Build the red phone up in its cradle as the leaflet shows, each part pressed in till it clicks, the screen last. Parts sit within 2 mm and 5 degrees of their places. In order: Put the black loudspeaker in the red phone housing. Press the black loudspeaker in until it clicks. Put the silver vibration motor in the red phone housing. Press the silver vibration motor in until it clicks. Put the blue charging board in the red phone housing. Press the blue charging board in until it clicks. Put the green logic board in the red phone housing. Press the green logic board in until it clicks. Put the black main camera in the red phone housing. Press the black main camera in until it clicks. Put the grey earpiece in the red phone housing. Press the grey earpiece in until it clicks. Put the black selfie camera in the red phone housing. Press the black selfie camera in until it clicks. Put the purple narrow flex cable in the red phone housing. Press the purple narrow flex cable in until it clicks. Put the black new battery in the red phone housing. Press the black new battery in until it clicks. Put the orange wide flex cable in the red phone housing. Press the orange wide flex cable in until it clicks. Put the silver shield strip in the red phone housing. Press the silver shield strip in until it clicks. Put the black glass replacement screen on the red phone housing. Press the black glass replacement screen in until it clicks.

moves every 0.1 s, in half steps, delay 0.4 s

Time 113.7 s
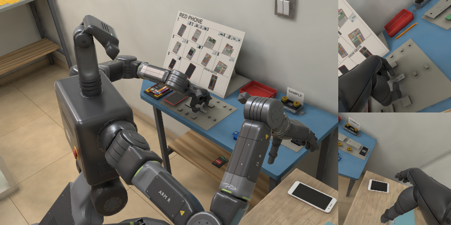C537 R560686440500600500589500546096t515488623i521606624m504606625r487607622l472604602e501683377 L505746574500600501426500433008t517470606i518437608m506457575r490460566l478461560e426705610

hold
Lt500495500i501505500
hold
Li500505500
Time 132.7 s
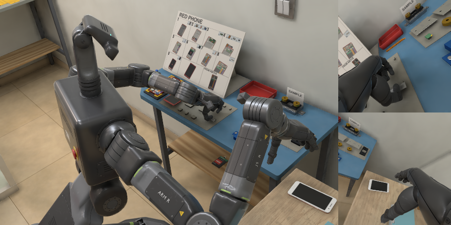C537 R559686440500600500589500546096t515488623i521606624m504606625r487607622l472604602e501683377 L518746563509599507426512434014t517474607i517433608m506457574r490460566l479461560e440710600

Lt501500502
hold
L501508504503500499500t500500502
L504508508
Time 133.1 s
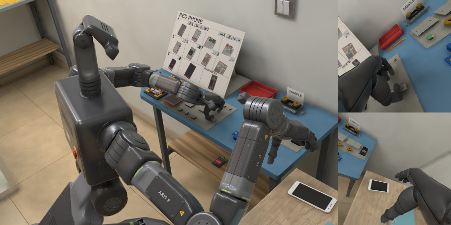C537 R559686440500600500589500546096t515488623i521606624m504606625r487607622l472604602e501683377 L518746563509599508426512434014t518474607i517433608m506457574r490460566l479461560e440710600

L506508508t500499501
L504508508
hold
hold
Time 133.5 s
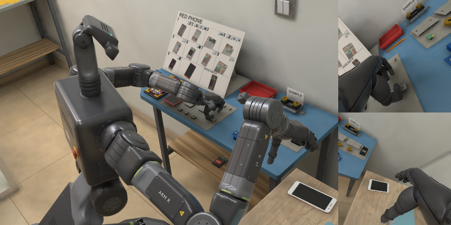C537 R559686440500600500589500546096t515488623i521606624m504606625r487607622l472604602e501683377 L519746563509599508426512434014t518474607i517433608m506457574r490460566l479461560e440710600

hold
L497498503t500501501e501492503
L497490503t500499500i500503500e502490505
L497482503497502503500t500498499i501503499e502488505
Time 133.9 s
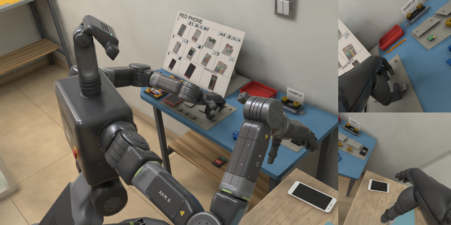C537 R559686440500600500589500546096t515488623i521606624m504606625r487607622l472604602e501683377 L520746564509599509426513434012t517472607i517433608m506457574r490460566l479461560e440710600

L492478497494502506500t501491496i502509497m500500498r500500498l500499498e502490505
L478478490493504508500t502484493i503514493m500500497r500500497l501500497
L465482485493504508500t499500500i500501500m500500501r500501500l501500500
L465488485492504510500t499506503i498494503m500500502r500500502l500500501
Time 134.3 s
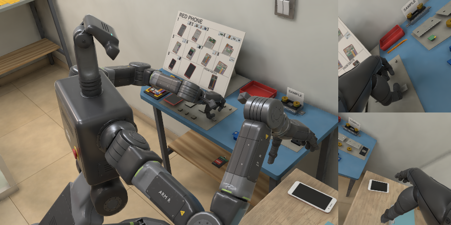C537 R560686440500600500589500546096t515488623i521606624m504606625r487607622l472604602e501683377 L519745565508599508426512434010t518471607i518435607m506457574r490460566l479461560e441708601

L471496487492504510500r500500502l500500502
L483498494i499496502
hold
L497498501
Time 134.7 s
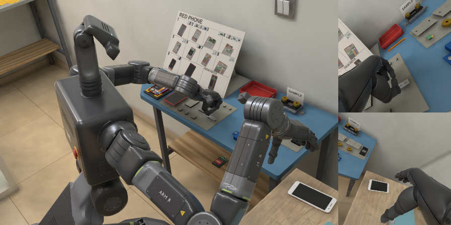C537 R559686440500600500589500546096t515488623i521606624m504606625r487607622l472604602e501683377 L514742562503600503424504435002t518466605i519440606m506457574r490460565l479461559e440707602

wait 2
L503512499498498499500
L508524496497496501500
L506528496497496501500
L501520498
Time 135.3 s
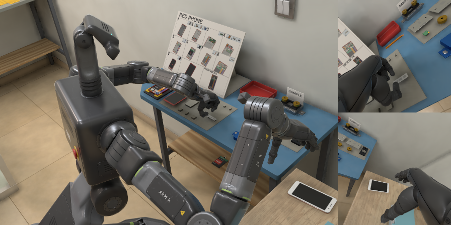C537 R559686440500600500589500546096t515488623i521606624m504606625r487607622l472604602e501683377 L512742561500600501423501436008t517470607i518436608m506457574r490460566l479461559e439707602

L498512499
hold
L498502499
hold
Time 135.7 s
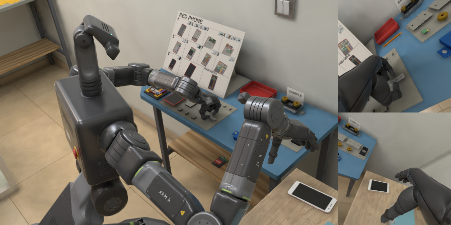C537 R560686440500600500589500546096t515488623i521606624m504606625r487607622l472604602e501683377 L513746560499600499424499435008t517470607i518436608m506457574r490460566l479461560e440709601

Lt500495500i500505500
hold
Li501505500
Lt500498500i501505500
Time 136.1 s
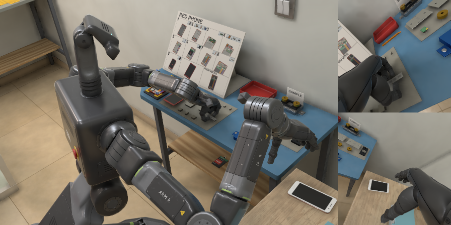C537 R559686440500600500589500546096t515488623i521606624m504606625r487607622l472604602e501683377 L513747560500600499424499434008t517470607i518436608m506457574r490460566l479461560e439710600

Li501505500
Lt500502499i500501499
L497498501t500499498i500502498m500500498r500500498l500500498
Lm500500497r500500497
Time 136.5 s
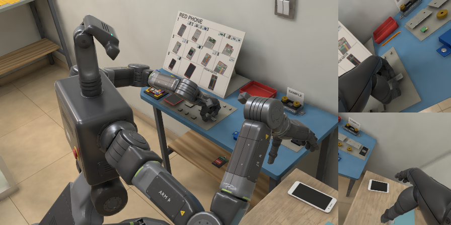C537 R559686440500600500589500546096t515488623i521606624m504606625r487607622l472604602e501683377 L513747560500600499424499434001t517465607i519441608m506457574r490460566l479461559e439710600

L499494502t501497499i501504499m500500497l501500497
L499488502t501497499m500500497r500500497
L497478501t500496498m500500497r500500497l501499498
L497468501i500504498m500500497l500500498e509482503
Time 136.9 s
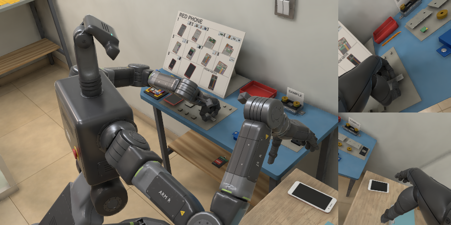C537 R559686440500600500589500546096t515488623i521606624m504606625r487607622l472604602e501683377 L513747560500600499424499434001t517466606i519443607m506456573r490460564l479461558e439710600

L497470501t500495498m500500497r500500497l500500498
L497482501m500500497l500500498
hold
Lm500499498r500499498l500499499
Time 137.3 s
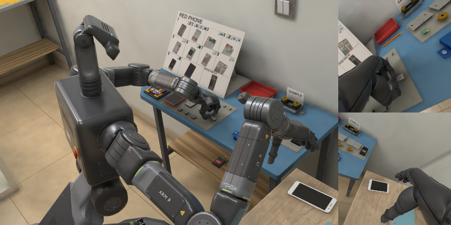C537 R559686440500600500589500546096t515488623i521606624m504606625r487607622l472604602e501683377 L513744560500600499424499435001t517466606i519444608m506456569r490460561l479460555e440708601

hold
L497498503
L489494519501498498500m500500499r499499499l500499499
L478490539503498499500
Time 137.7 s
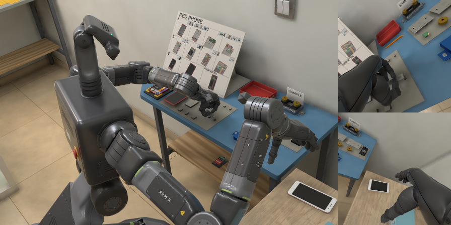C537 R559686440500600500589500546096t515488623i521606624m504606625r487607622l472604602e501683377 L513742560500600499424499434001t517466606i519444608m506456565r490459558l479460553e441707601

L464490564503498499500
L456490582
L447492596501498496500e408476554
L442496602e394470553
L441498604e391468544
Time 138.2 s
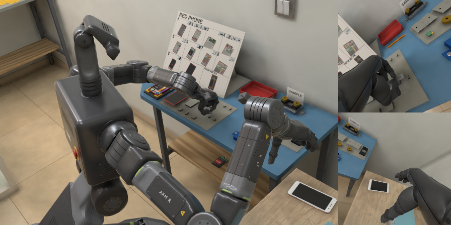C537 R560686440500600500589500546096t515488623i521606624m504606625r487607622l472604602e501683377 L511741565500600500425500434001t517466606i519444608m506456564r490458557l478459552e435706605

L443498607503498499500e392464535
L443498607
L443498607503498497500
L442498609
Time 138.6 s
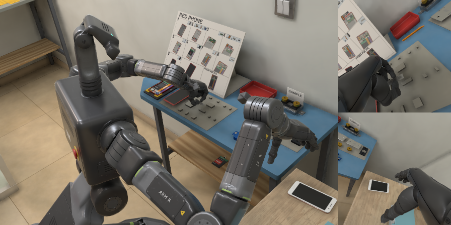C537 R559686441500600500589500546096t515488623i521606624m504606625r487607622l472604602e501683377 L500740584502600501426502433001t517466606i519444608m506456564r490458557l478459552e415701615

L443500607501498496500
L443498605
L444500603503498497500
L450508591
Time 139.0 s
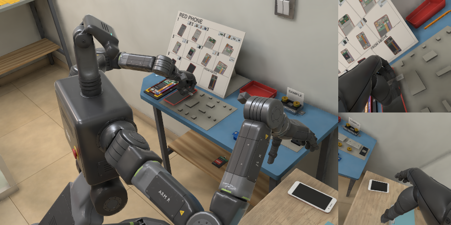C537 R559686440500600500589500546096t515488623i521606624m504606625r487607622l472604602e501683377 L489740605503600503427504432001t517466606i519444608m506456564r490458557l478459552e393693619

L460516577503498499500
L474522548501498498500
L487526523501498496500
L495518507
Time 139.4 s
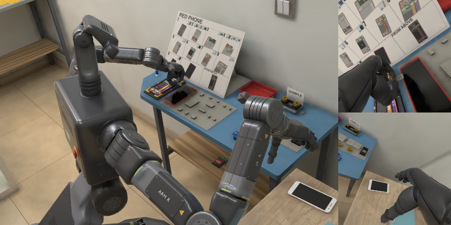C537 R559686440500600500589500546096t515488623i521606624m504606625r487607622l472604602e501683377 L478740626505600504427507432001t517466606i519444608m506456564r490458557l478459552e378685618

hold
L500500500
hold
hold
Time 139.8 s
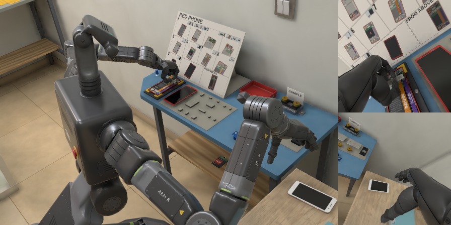C537 R559686441500600500589500546096t515488623i521606624m504606625r487607622l472604602e501683377 L473744634506600505428508431001t517466606i519444608m506456564r490458557l478459552e374683617

hold
hold
L501500498
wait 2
L500498500
hold
